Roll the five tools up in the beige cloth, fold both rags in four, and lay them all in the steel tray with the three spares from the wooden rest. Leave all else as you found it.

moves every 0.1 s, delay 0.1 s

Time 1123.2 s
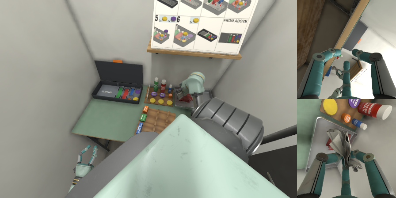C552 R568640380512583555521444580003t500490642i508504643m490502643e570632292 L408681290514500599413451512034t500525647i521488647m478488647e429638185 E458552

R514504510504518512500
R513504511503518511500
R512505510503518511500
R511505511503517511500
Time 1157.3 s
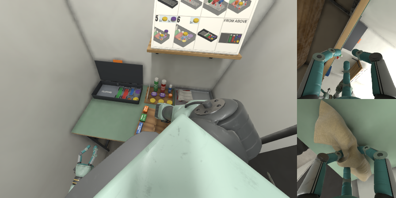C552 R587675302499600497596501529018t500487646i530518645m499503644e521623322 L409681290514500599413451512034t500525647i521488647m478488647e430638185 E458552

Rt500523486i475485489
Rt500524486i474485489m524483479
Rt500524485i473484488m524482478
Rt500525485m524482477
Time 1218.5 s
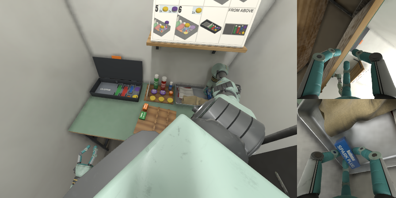C552 R630665396517598497464509593027t500479644i523512646m483507643e593592333 L411681289510500600413451509034t500525647i521488647m478488647e436638184 E458552

R501507499
R500507499
R500506499
R500505498
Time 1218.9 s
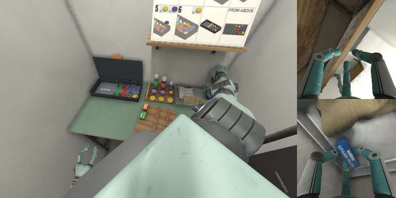C552 R630668396517598497464509593027t500479644i523512646m484507643e591591336 L411681289510500600413451509034t500525647i521488647m478488647e436638185 E458552

R500504498
hold
R499501498
Rm509501497
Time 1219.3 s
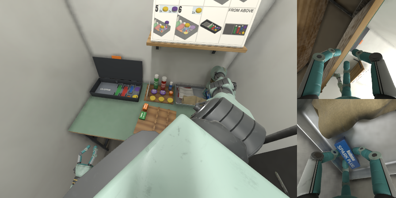C552 R630669396518598497464509593027t500479644i523512646m484507643e590590337 L411681289510500600413451509034t500525647i521488647m478488647e436638184 E458552

hold
hold
Rt500503499i491494496m506500498
R499499498t500501500i498499500m501500500
Rt500499500i501500500m499501500
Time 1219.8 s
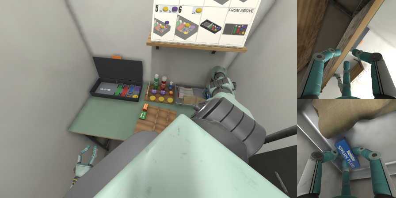C552 R631670392517598497465509593027t500479644i523512646m484507643e589591335 L411682288511500599413451510034t500525647i521488647m478488647e434639183 E458552

Rt500497500i502501500m498501500
Rt500496500i503502500m497502500
Rt500494501i504503500m493505501
R500496498t500491501i505504500m490508502
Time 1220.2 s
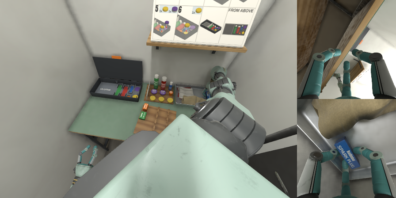C552 R630670396517598497464509593032t500476644i525513647m481507644e589590338 L411681289510500600413451509034t500525647i521488647m478488647e436638185 E458552

R500493498t500493501i505504500m492508502
R500490498t500496501i504504500m495505502
R499489498i500501500
R499488498t500499501i499499500m499501501
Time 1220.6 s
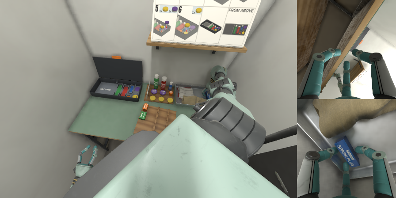C552 R630669396517598497464509593049t500468646i530517646m473515646e590590337 L411681289510500600413451509034t500525647i521488647m478488647e436638185 E458552

R499488497
R499487498i499499500
R500487498
R500486498
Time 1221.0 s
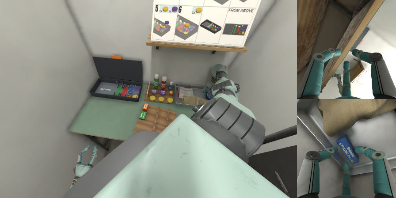C552 R630665396518598497464509593050t500467647i529517646m471516647e593591334 L411681289510500600413451509034t500525647i521488647m478488647e436638185 E458552

R499485498
R497485498
R495485497
R490485496
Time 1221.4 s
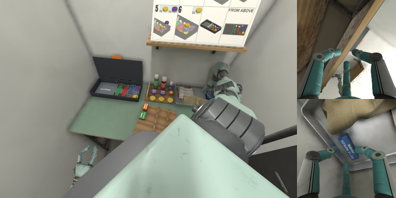C552 R630661396518598498464509593050t500467647i529516646m471516647e595591333 L411681289510500600413451509034t500525647i521488647m478488647e436638185 E458552

R487484496
R482483495
R479482495
R476482494
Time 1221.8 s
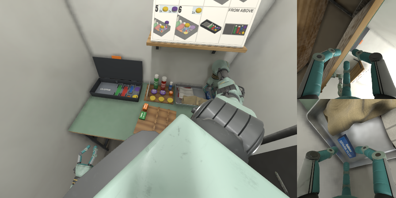C552 R626657396518598498464509593050t500467647i529516646m471516647e596593329 L411681289510500600413451509034t500525647i521488647m478488647e436638185 E458552

R477482494
R483486495
hold
hold
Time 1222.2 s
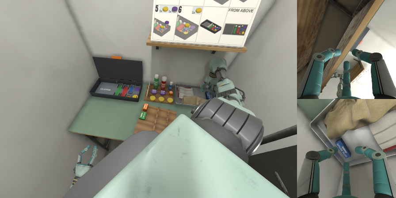C552 R619651394518598498464509593050t500467647i529517646m471516647e597597326 L411681289510500600413451509034t500525647i521488647m478488647e436638185 E458552

R499498498
hold
hold
R491497496500496501500t500492500i507504500m493504500
R483496494501491501500
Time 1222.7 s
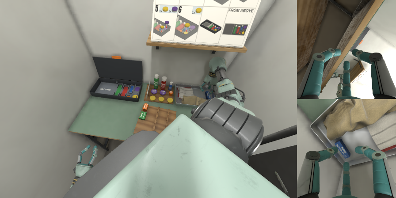C552 R618651394517598497464509593050t500467647i529517646m471516647e597597326 L411681289510500600413451509034t500525647i521488647m478488647e436638185 E458552

R477496492502488502500m494504500
R475497490502487502500
R474497490501488502500
R474497490501488501500
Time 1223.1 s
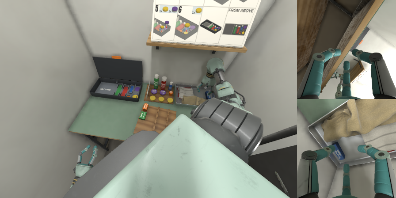C552 R611650392516599501452507588065t500459647i536520646m465520647e598600322 L411681289510500600413451509034t500525647i521488647m478488647e436638185 E458552

R473497490501488502500e498512489
R473498490501487502500
R472498489502487502500
R472498489502487502500
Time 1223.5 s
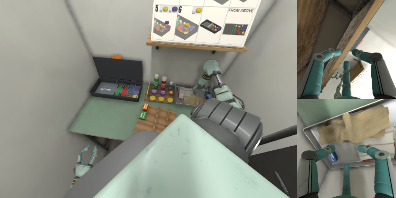C552 R603651385514599504441505581066t500459647i536520646m465520647e598605314 L411682288511500599413451510034t500525647i521488647m478488647e434639183 E458552

R472498488502487502500
R472498489501487502500
R472498488501486503500e498509491
R472499488501486503500
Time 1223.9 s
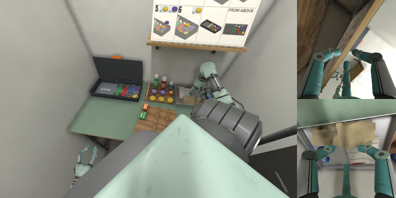C552 R592651382510599509428502570066t500459647i536520646m465520647e598608309 L411682288511500599413451510034t500525647i521488647m478488647e434639183 E458552

R471499487502486503500
R471499487502486503500
R470499487502486503500
R470499487501485503500e496508492
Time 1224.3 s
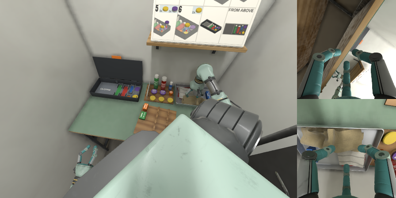C552 R584651379506599512419498559066t500459647i536520646m465520647e598611307 L411682288511500599413451510034t500525647i521488647m478488647e434639183 E458552

R470500486501485503500e495509493
R471499487501486503500e495508493
R479499490
R488499494501495501500
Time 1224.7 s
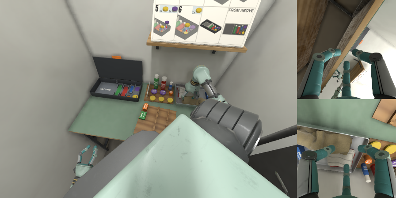C552 R573651374501599514410495544066t500459647i536520646m465520647e596614304 L411682288511500599413451510034t500525647i521488647m478488647e434638183 E458552

R496499497
hold
hold
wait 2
R499498498
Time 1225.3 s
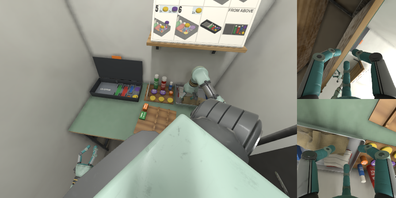C552 R572651374500599514410494542066t500459647i536520646m465520647e596614303 L411682288511500599413451510034t500525647i521488647m478488647e434639183 E458552

R496498499500499500500
R490499499500498501500
R481500500500497501500
R472502500499496501500
R463502500499494502500
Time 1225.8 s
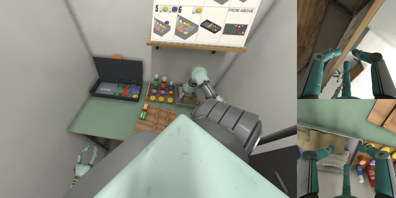C552 R569652374499599514409494540066t500459647i536520646m465520647e595614305 L411682288511500599413451510034t500525647i521488647m478488647e434639183 E458552

R455502499499493502500e485504516
R447502497499491502500e482505517
R441501494499490502500e480505520
R436500492499488502500e479503522
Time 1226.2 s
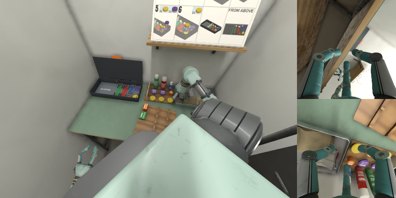C552 R556653374497599512406493534066t500459647i536520646m465520647e591615309 L411682288511500599413451510034t500525647i521488647m478488647e434639183 E458552

R434499489499488502500e478501523
R432498486499487502500e476500524
R433497482500487501500e475498525
R434496478500486501500e475497526
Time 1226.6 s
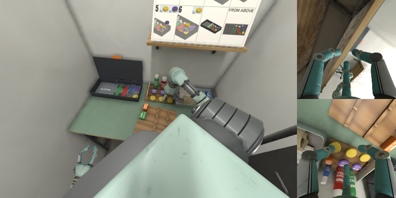C552 R535653371494599511403491521066t500459647i536520646m465520647e585615316 L411682288511500599413451510034t500525647i521488647m478488647e435638183 E458552

R438496475500486500500e475495526
R443496472499486500500e475494526
R449496470500486499500e476492525
R455496469500486498500e477491524
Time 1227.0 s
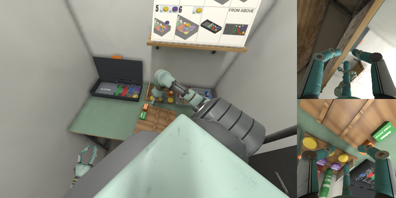C552 R514653364492599509401492506066t500459647i536520646m465520647e577614325 L411682288511500599413451510034t500525647i521488647m478488647e435639183 E458552

R462497469500487497500e478489523
R468498469500488496500e479488522
R474499470500489496500e481488520
R480499472501490496500e483488518
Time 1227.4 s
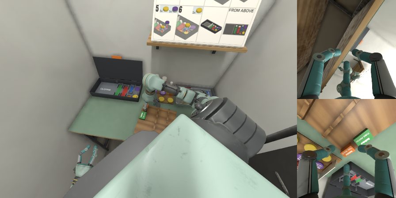C552 R499652353495600508401496489066t500459647i536520646m465520647e568609334 L411682288511500599413451510034t500525647i521488647m478488647e435638183 E458552

R486499475501491496500e485489516
R491499478501493496500e487489514
R495500481501494496500e489490512
R497500484500495496500e490491511
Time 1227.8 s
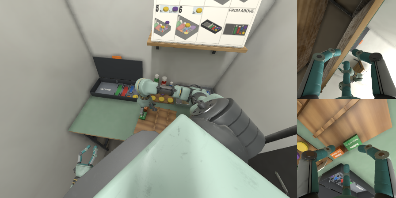C552 R495652346498600509402500481066t500459647i536520646m465520647e565607338 L411682288511500599413451510034t500525647i521488647m478488647e435639183 E458552

R498500487500496497500e492492509
R499500490500497497500e493494507
R500499493e495496504
R500499495500498499500e497498502
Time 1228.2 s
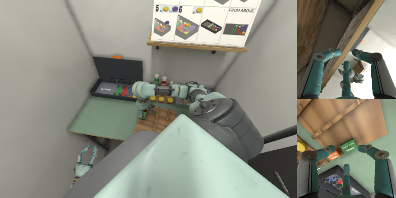C552 R494653341502599510403505475066t500459647i536520646m465520647e562603341 L411682288511500599413451510034t500525647i521488647m478488647e435638183 E458552

hold
hold
hold
R499504500
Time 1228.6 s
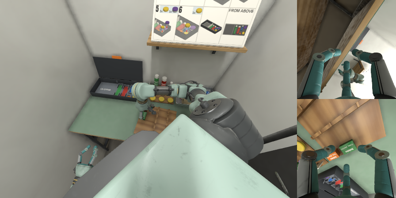C552 R494653340503599510404505474066t500459647i536520646m465520647e562603341 L411682288511500599413451510034t500525647i521488647m478488647e435639183 E458552

R497510500
R496515500
R495516500499500500500
R496515500
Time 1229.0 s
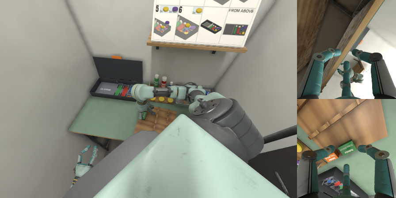C552 R493657341503600509404505474066t500459647i536520646m465520647e561606340 L411682288511500599413451510034t500525647i521488647m478488647e435639183 E458552

R496514500499499501500
R497514499499499501500
R498513500
R498512500
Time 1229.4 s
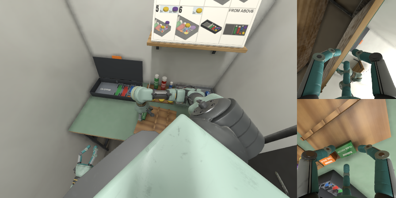C552 R492662341502600508404504473066t500459647i536520646m465520647e560609338 L411682288511500599413451510034t500525647i521488647m478488647e435639183 E458552

R499511500
R499511499
R500510499e498509492
R500510500500500500500
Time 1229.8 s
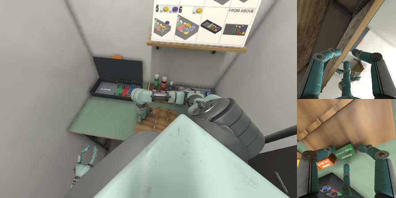C552 R491666341502600508404504473066t500459647i536520646m465520647e560611336 L411682288511500599413451510034t500525647i521488647m478488647e435639183 E458552

R501510500
R500508500
R500507499
R500505499
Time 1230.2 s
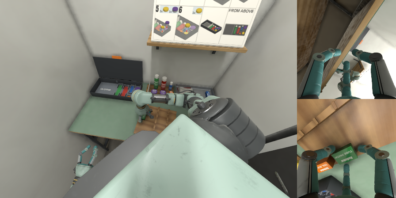C552 R491669342502600508404504473066t500459647i536520646m465520647e560613334 L411682288511500599413451510034t500525647i521488647m478488647e435639183 E458552

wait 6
R501499500
Ri499500501
hold
hold
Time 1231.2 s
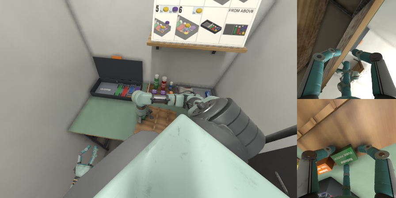C552 R491671342502600508404504473066t500459647i536521647m465520647e560614333 L411682288511500599413451510034t500525647i521488647m478488647e435639183 E458552

Rt500503500i497499500m502499500
Rt500504499i495497499m505497499
Rt500508498i490494497m510494497
Rt500512497i485491495m515491495
Rt500499501i502501501m498501501
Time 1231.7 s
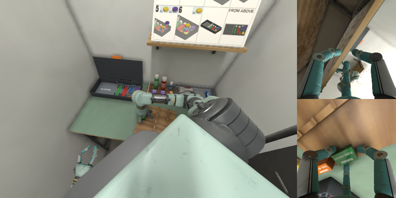C552 R491671342502600508404504473052t500465645i529517645m471517645e560614333 L411682288511500599413451510034t500525647i521488647m478488647e435639183 E458552

R500499498t500498502i502501502m498501502
Ri505503502m495503502
Rt500503499i496498499m504498499
Rt500508498i490494497m510494497
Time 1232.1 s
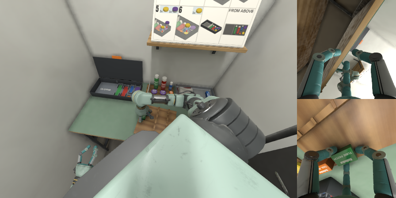C552 R491671342502600508404504473053t500464647i530517646m470517646e560614333 L411682288511500599413451510034t500525647i521488647m478488647e435639183 E458552

Rt500512496i485492495m515491495
Ri488493496
Rt500510497i489494496m512493496
hold
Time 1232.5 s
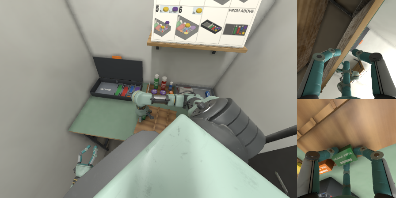C552 R491671342502600508404504473044t500468645i525514645m474515645e560614333 L411682288511500599413451510034t500525647i521488647m478488647e435639183 E458552

hold
Rm511492496
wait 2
R501495499
R501492499
R501490498
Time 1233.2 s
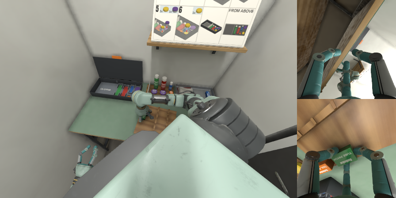C552 R491670342502600508404504473043t500468645i524514645m475515645e560614333 L411682288511500599413451510034t500525647i521488647m478488647e435639183 E458552

R500489498
R500488498
R500487499
R501486499
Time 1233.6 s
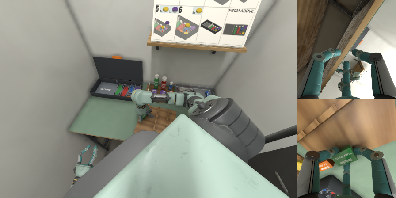C552 R491667341502600508404504473043t500468645i524514645m475515645e560613334 L411682288511500599413451510034t500525647i521488647m478488647e435639183 E458552

R501485499
R502485498
R503484498
R505484498i490494497m511491496
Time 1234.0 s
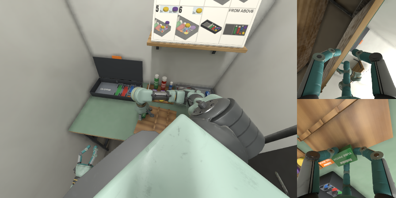C552 R491663341502600508404504473043t500468645i524514645m475515645e560610336 L411682288511500599413451510034t500525647i521488647m478488647e435639183 E458552

R507483497
R508482497
R509481497e506490506
R510480497
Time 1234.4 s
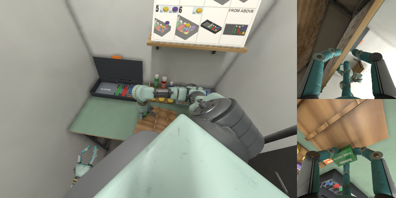C552 R494658340502600508404504473043t500468646i524514645m474515646e562606339 L411682288511500599413451510034t500525647i521488647m478488647e435639183 E458552

R511481497
R508485498
hold
hold
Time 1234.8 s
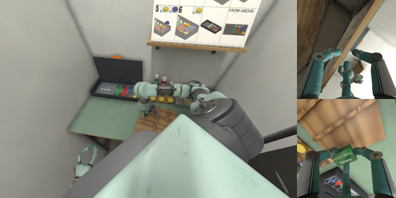C552 R497652340502600508404504473043t500468646i524514645m474515646e565602341 L411682288511500599413451510034t500525647i521488647m478488647e435639183 E458552

hold
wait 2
R500498501
R500497504500499500500e498503498
R499496509e498505497
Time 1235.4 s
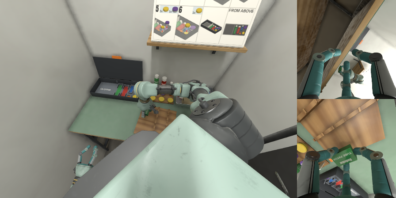C552 R497652340502600508404504473043t500468646i524514645m474515646e565602341 L411682288511500599413451510034t500525647i521488647m478488647e435639183 E458552

R500495514500498500500e498508496
R501494519501498500500e498508495
R504494524501497500500e500509494
R508494529e503509492
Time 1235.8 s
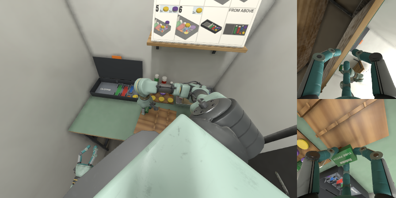C552 R497650346502600508404504471043t500468646i524514645m474515646e565604340 L411682288511500599413451510034t500525647i521488647m478488647e435639183 E458552

R514494532502498500500m511490495e507509490
R522494534e511510488
R529495534502499500500e514510486
R536496534e518510483
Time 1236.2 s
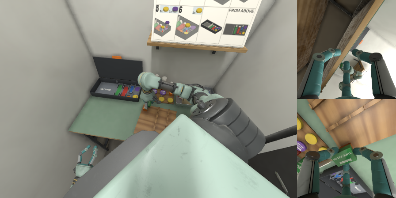C552 R501649356501600509405504469043t500468646i524514645m474514646e567606337 L411682288511500599413451510034t500525647i521488647m478488647e435639183 E458552

R542498533502500500500e520510481
R547499530e522510479
R552500527e523510477
R556501523502501500500e523510476
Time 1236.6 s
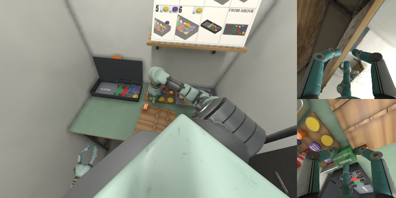C552 R515649367501599510405504469043t500468646i524514645m474514646e573610331 L411682288511500599413451510034t500525647i521488647m478488647e435639183 E458552

R559501519e523510474
R561501515502502500500e521510473
R561501512i491493496m512491495e519509473
R561501508501502499500e517508473
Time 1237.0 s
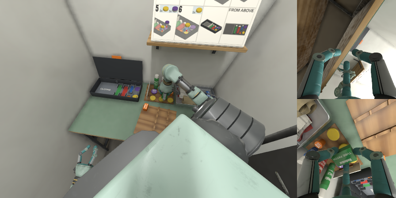C552 R534649374500599512405504470043t500468646i524514645m474514646e581613323 L411682288511500599413451510034t500525647i521488647m478488647e435639183 E458552

R560501505501502499500e516508474
R558500502501502499500e514507475
R556500499501502500500e513506476
R552499497501502499500e512505478
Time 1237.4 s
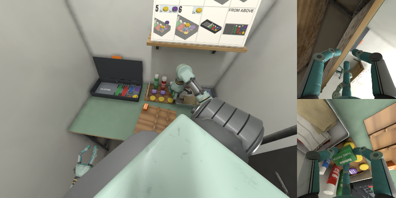C552 R553650376501599512404504472043t500468646i524513645m474514646e587616314 L411682288511500599413451510034t500525647i521488647m478488647e435639183 E458552

R547499495501502499500e510504480
R541498495501502499500e508503484
R534498495
R527498495
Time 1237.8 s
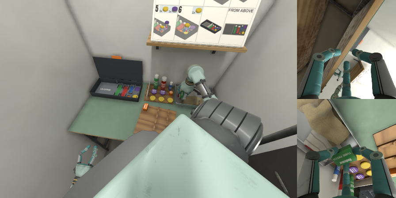C552 R568651376501599513403504474043t500468646i524513645m474514646e590617307 L411682288511500599413451510034t500525647i521488647m478488647e434639183 E458552

R519498496501501500500
R511498497
Ri492494496
hold
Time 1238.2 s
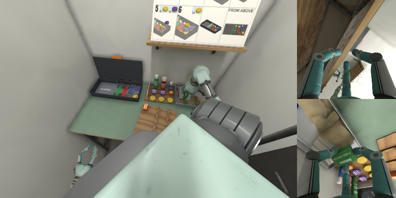C552 R574650375501599514403504475043t500468646i524513645m474514646e592617304 L411682288511500599413451510034t500525647i521488647m478488647e434639183 E458552

R500498498
hold
hold
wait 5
R510498505499499500500e506492505
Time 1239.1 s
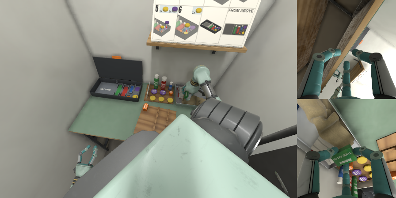C552 R575650375501599514403505475043t500468646i524513645m474514646e592617303 L411682288511500599413451510034t500525647i521488647m478488647e434639183 E458552

R519498513e508489510
R527499519499498499500t499511497i493494497m512491495e505489513
R529500521500498499500
R529500521500497499500
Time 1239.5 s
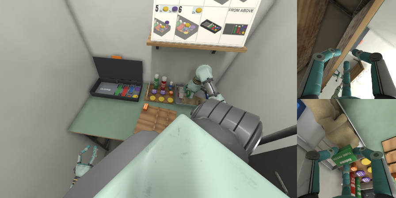C552 R581651379501599513404505474043t500468646i524513645m474514646e594615306 L411682288511500599413451510034t500525647i521488647m478488647e434639183 E458552

R527500520
R525501518500497500500
R525501518500498499500e494494516
R523501517500498499500
